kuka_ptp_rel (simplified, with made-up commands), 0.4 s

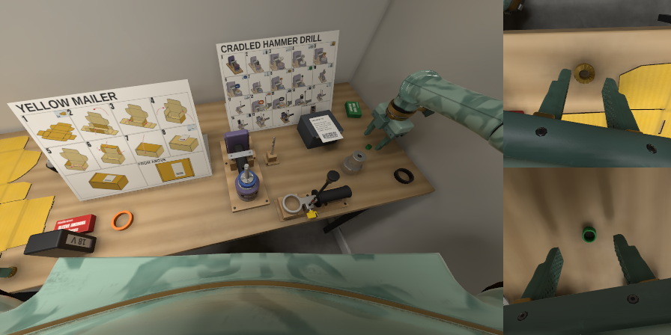R joints 72 51 -83 63 108 -88 -65, 529 -441 49, 1 0 -100, -98 -22 -1, 60. L joints 67 113 -112 97 112 -50 -12, 130 638 35, 0 -1 -100, 4 100 -1, 38. Torso joints 396. Base. Camera 114 -1 557, 51 -1 -86, -1 -100 0

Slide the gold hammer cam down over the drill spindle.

L: PTP_REL {A1 -0.01, A2 -2.94, A3 -3.36, A4 -1.77, A5 -0.86, A6 4.24, A7 -0.60}
